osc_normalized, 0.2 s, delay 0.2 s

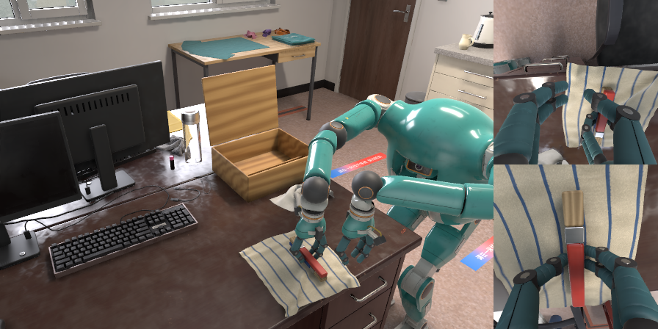R 650 27 25, 0 0 -100, -99 14 0, 19, tips 0 -18 145, 12 18 147, -12 18 146. L 592 135 78, 1 0 -100, 99 -11 1, 23, tips 0 21 145, 12 -19 147, -12 -19 147. Base. Camera 1247 599 810, -48 -72 -51, -83 55 1

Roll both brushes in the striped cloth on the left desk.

[0.021, -0.010, -0.007, 0.000, 0.000, 0.000, 0.94, 0.000, 0.000, 0.000, 0.000, 0.000, 0.000, 0.000, 0.000, 0.000, 0.000, 0.000, 0.000, 0.000, 0.000, 0.000, 0.64, 0.000, 0.000, 0.000, 0.000, 0.000, 0.000, 0.000, 0.000, 0.000, 0.000, 0.000, 0.000]
